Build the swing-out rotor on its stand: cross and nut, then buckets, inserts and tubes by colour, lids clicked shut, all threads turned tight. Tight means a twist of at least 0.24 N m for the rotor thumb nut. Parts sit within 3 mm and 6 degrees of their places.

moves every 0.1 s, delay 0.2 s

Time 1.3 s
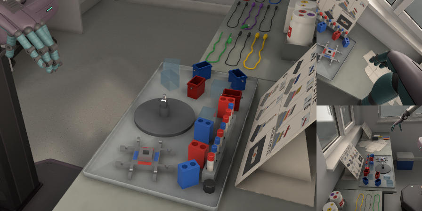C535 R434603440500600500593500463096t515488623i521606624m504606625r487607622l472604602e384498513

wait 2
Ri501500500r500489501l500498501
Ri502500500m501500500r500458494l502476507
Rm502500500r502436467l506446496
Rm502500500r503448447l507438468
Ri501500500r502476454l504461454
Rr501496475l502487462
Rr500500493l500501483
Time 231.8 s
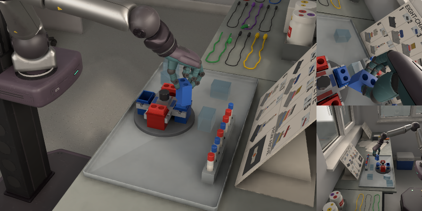C535 R515651493500600500597500525023t514529624i524567625m506567625r490543556l478542551e406577501

R465493524500525500500
R465493524500525500500
R466494524500524500500
R469497523500522501500
R471502521500520501500
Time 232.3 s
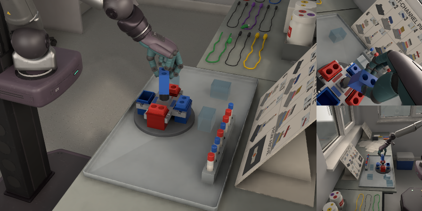C535 R501649503501600500599499490023t514529624i524567625m506567625r490543555l478542551e396563530

R474512518500517501500
R476522516500513500500
R483527511501508500500
R489526506
R495518502
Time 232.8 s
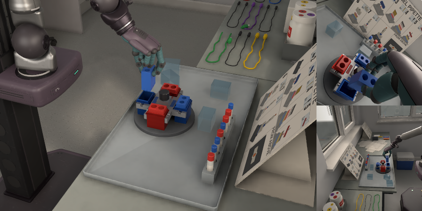C535 R491654511500600500594500467023t514529624i524567625m506567625r490543555l478542551e399561560

hold
hold
hold
Rt504529488m500484493
hold
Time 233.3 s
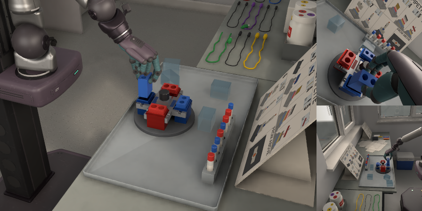C535 R490659511500600501594500466023t514529624i524567625m506567625r490543555l478542551e398561556

hold
hold
R500500499
hold
hold
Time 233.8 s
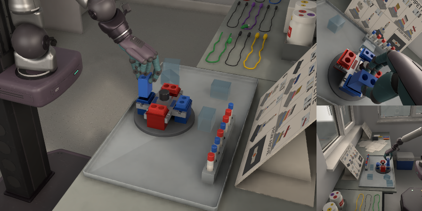C535 R490659511500600501594500466023t514529624i524566625m507567625r490543555l478542551e398561556

hold
hold
hold
hold
hold
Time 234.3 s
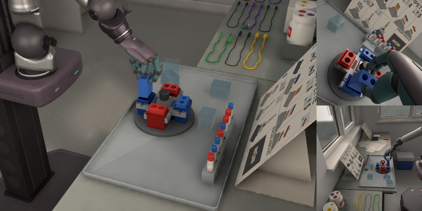C535 R490659511500600501594500466023t514529624i524566625m507567625r490543555l478542551e398561555

hold
hold
hold
R499501500500502499500
R498502500500504499500
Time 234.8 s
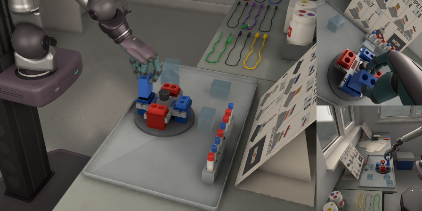C535 R490659511500600501594500466023t514529624i524566625m507567625r490543555l478542551e398561555

R498504500500504499500t505530488
R499505499499503499500
R499506499
R499506499
hold
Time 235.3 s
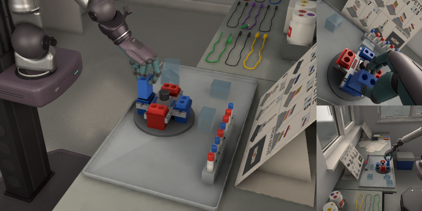C535 R490661511501600500593499462023t515529624i524566625m507567625r490543555l478542551e398561555

R500502500
hold
hold
R499501500
hold
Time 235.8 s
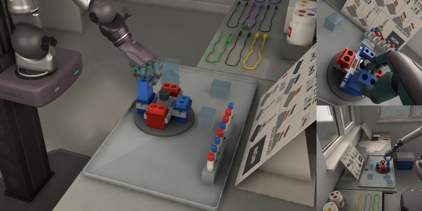C535 R490662511502600500593499462023t515529624i524566625m507567625r490543555l478542551e397561551

hold
hold
R497506499500499500500t506540480i496477491m499479490
R497512500501498499500t506543478i496476490m498478489
R496519500
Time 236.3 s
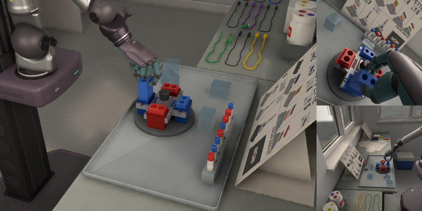C535 R490662511502600500593498462022t515529624i524566625m507567625r490543555l478542551e397561550

R496523501m498478489
R496525502
R497525501
R497520501
hold
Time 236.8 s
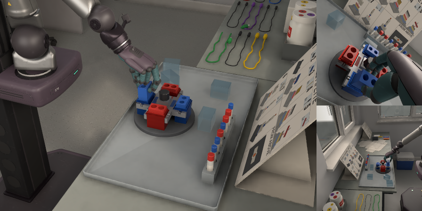C535 R490668511503600501593498464022t514529624i523566625m504566624r490543555l478542551e397561540

hold
hold
hold
R498503499t505535485i498482494m501484494
R499501499t501513496i500494498m501494498
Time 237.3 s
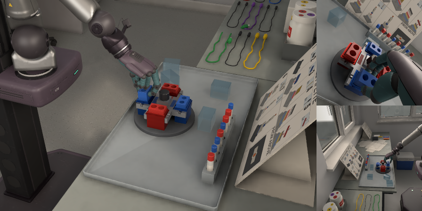C535 R490671511503600501593497464022t514529624i523566625m504566624r490543555l478542551e399562539

R499500498t500499500i500501500m500501500
R500499498t500497500i500503500m499503500
R500496498t500497500i500503500m499503500
R500491499
R499487499499501501500
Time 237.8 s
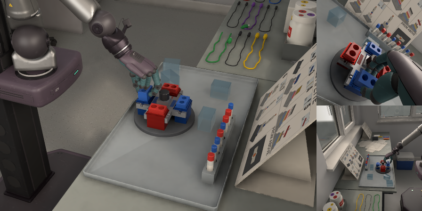C535 R490670511502600501593498464028t514525624i523569625m504569624r490543555l478542551e398562538

R499486499499502502500t500498500i500499500m501499500r500499502l500499501
Ri501500500m502500500r500498506l501498506
R500495500m502500501r500498505l500499504
Rt501500500r500498507l500499503
Rl501498503
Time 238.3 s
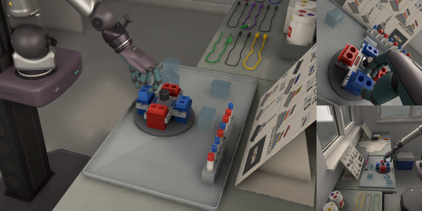C535 R490666511500600500593500462031t514523624i523569625m506569624r490541560l478540555e397561543

Rr500499504l501498503
hold
Rr500500502l501500501
Rl501501501
Rm500501500
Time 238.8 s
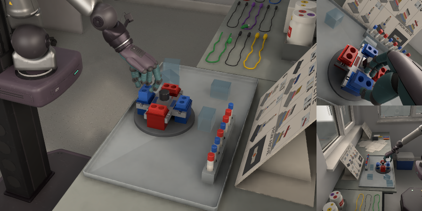C535 R490666511500600500593500462031t515523624i524569625m506569625r490540565l479538558e397561543

R499499500t500504500i500497500m500495500l500501501
R499498500500499500500
Ri500497500
R499498499t500503500i500497500m500496500
R499500500t500503500i500497500
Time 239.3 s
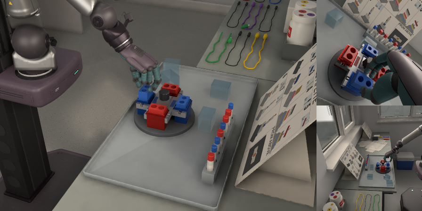C535 R490666511500600500593500463024t515527624i524567625m506565625r490540566l479539559e397561543

R499504500t500503500i500497500
R498509500t500503500i500497500
R498513500t501509498i499496499m500495498r500500499
R497517500t502524491i498490496m500488495r500500497l500500498
R497519501t504537482i497483493m499482491l501500497
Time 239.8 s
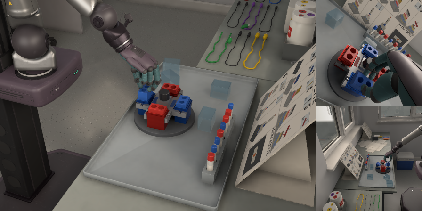C535 R491667511501600499593499463017t515530624i524562625m506561624r490540566l479539559e398561541

R497517501m499482492r500500497
R497513501t505535483i499487495r500500497l501501497
Rt505532486i499488496m500483493r500500497
Rt504527489i499491497m500485494r500500497l500500498
R497506501t503521492i499494498m500488495r500500497l500500498
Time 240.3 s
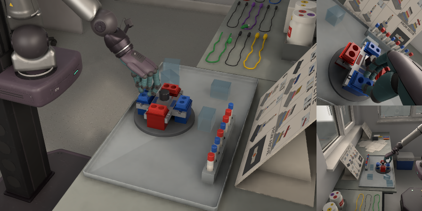C535 R491670511501600499593499463013t515532624i523559624m505562625r490540562l479540555e400562539

R497503501t502515495i500497499m500491497l500500498
R497499500t502510497i500499500m500493498r500501497l500501498
R497495500t501507498i501500500m500494498l500501498
R498494500
Rt501509497m500493497r500501499l500501499
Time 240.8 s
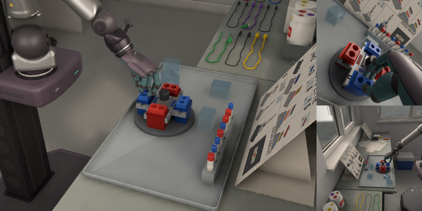C535 R490670511500600500593500463014t515532623i523560624m506562625r490540558l478541552e399562539

R499497500t501504499i500499500r500502499
Rt501505499i499497500
Rt499490503i500504501m501506502r500499509l501498508
Rt499491504i501504502m501506503
Rt499491503i501504501
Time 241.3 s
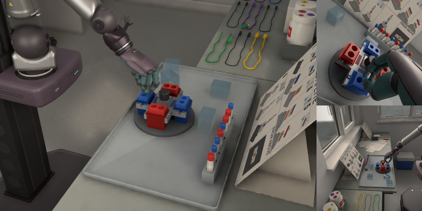C535 R490668511500600500593500463001t516541621i523558624m506556623r490542558l478541552e398561540

Rm500502501l500500502
Rl500500501
hold
hold
hold
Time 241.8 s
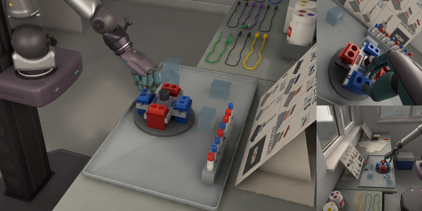C535 R490668511500600500593500463015t515532624i524562625m506562625r490540566l479539559e398561540

hold
hold
hold
hold
hold
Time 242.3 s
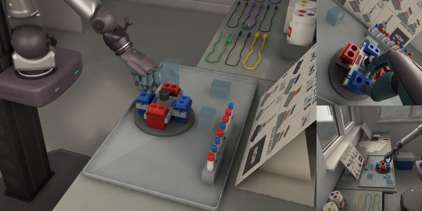C535 R490668511500600500593500463015t515532624i524562625m506562625r490540566l479539560e398561540

hold
hold
hold
hold
hold
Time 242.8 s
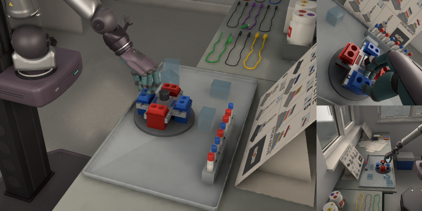C535 R490669511500600500593500463015t515532624i524562625m506562625r490540566l479539560e398561540

hold
hold
hold
hold
hold
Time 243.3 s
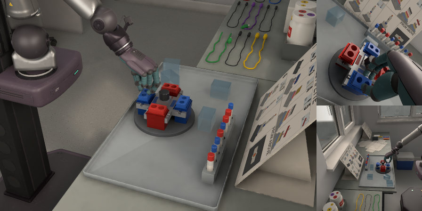C535 R490669511500600500593500463015t515532624i524562625m506562625r490540566l479539560e398561540

hold
hold
hold
hold
hold
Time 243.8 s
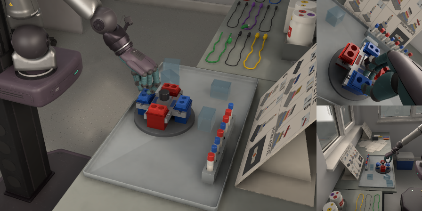C535 R490669511500600500593500463015t515532624i524562625m506562625r490540566l479539560e398561540

hold
hold
hold
hold
hold
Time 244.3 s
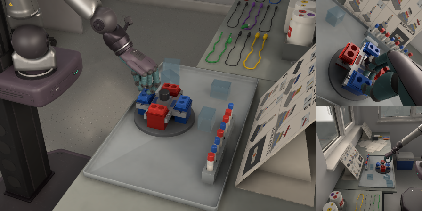C535 R490669511500600500593500463015t515532624i524562625m506562625r490540566l479539560e398561540

hold
hold
hold
hold
hold
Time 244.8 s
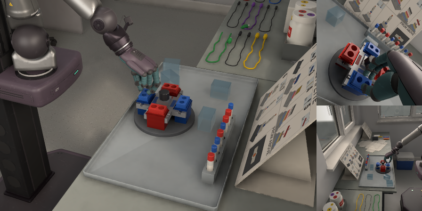C535 R490669511500600500593500463015t515532624i524562625m506562625r490540566l479539560e398561540

hold
hold
hold
hold
hold
